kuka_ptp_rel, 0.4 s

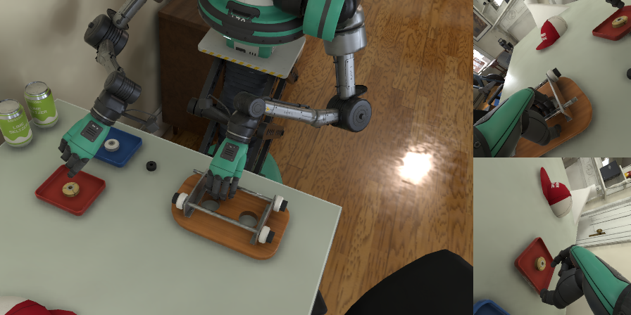R joints 40 32 -43 105 3 -88 27, 557 -211 66, 6 -46 -89, 100 9 2, 31, tips 15 15 124, 15 79 125, 6 43 74, -10 40 66, -22 39 60. L joints 16 27 -35 125 3 -85 43, 440 102 32, 1 -1 -100, -100 0 -1, 22, tips 15 -28 124, 21 -65 125, 4 -66 125, -12 -66 122, -28 -68 109. Torso joints 222. Camera 1058 320 837, -66 -19 -73, -38 92 10

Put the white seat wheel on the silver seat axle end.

R: PTP_REL {A1 -9.14, A2 7.12, A3 -0.59, A4 16.35, A5 -2.11, A6 -6.01, A7 5.69}
R: GRIP(30.4)
L: PTP_REL {A1 -0.05, A2 0.00, A3 -0.02, A4 -0.15, A5 -0.01, A6 0.15, A7 0.02}
L: GRIP(31.7)
